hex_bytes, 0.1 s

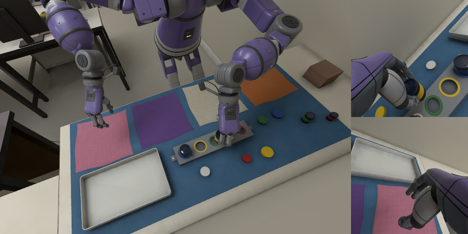R -320 536 351, 1 100 0, -19 0 -98, 50, tips 15 14 125, 24 79 126, 6 79 126, -10 40 66. L 120 559 267, 0 100 0, -5 0 100, 33, tips 15 -22 124, 24 -70 125, 6 -70 125, -10 -42 56. Base. Camera 674, -7 84 53, 100 9 0

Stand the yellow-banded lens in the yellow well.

80080080080080080079F8008008008008008008008008008008008008FB7FD81B80280982CCFC800800800800800800800800800800800800800800800
